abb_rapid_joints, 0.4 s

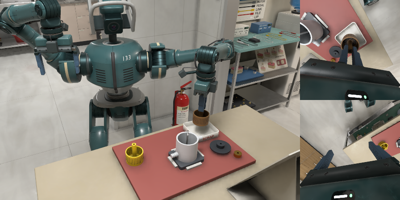R joints 154 33 -120 91 -39 101 -131, 379 -173 304, 0 0 -100, 0 100 0, 110. L joints 127 64 -108 101 -72 102 -86, 423 343 145, 1 0 -100, -85 53 -1, 14. Torso joints 285. Base. Camera 1231 71 642, -87 8 -49, 9 100 -1
T_ROB_R: MoveAbsJ [154.2,33.1,-120.0,90.9,-39.4,101.2,-131.5], vmax, fine, tool0;
T_ROB_R: g_MoveTo 110.0;
T_ROB_L: MoveAbsJ [126.6,64.5,-108.2,101.2,-72.1,101.5,-85.8], vmax, fine, tool0;
T_ROB_L: g_MoveTo 13.7;
Set_torso [285.3];
Set_base [0.0,0.0,0.0];

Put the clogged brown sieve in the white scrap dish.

T_ROB_L: MoveAbsJ [125.4,65.4,-108.8,102.5,-73.1,99.9,-85.7], vmax, fine, tool0;
T_ROB_L: g_MoveTo 0.3;
Set_base [0.0,0.1,0.0];
